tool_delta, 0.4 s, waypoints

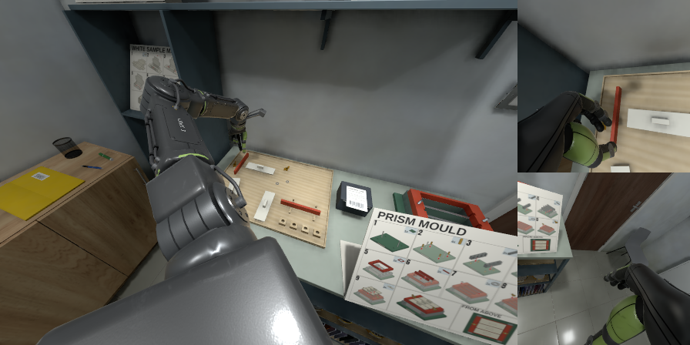R 438 222 -302, 0 100 0, 91 0 42, 96, tips 15 -12 123, 21 106 124, 4 106 125, -13 107 122, -28 104 102. L -75 487 686, 9 96 -26, 28 -27 -92, 22, tips 15 -28 125, 24 -66 126, 6 -65 125, -10 -40 66, -21 -39 59. Base. Head 66 43. Camera 1433, 0 68 73, 100 0 0

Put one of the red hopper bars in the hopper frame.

R500500500t500500500 L499471509515507452499t500500500i500500500m500500500r500500500l500500500 B500500500
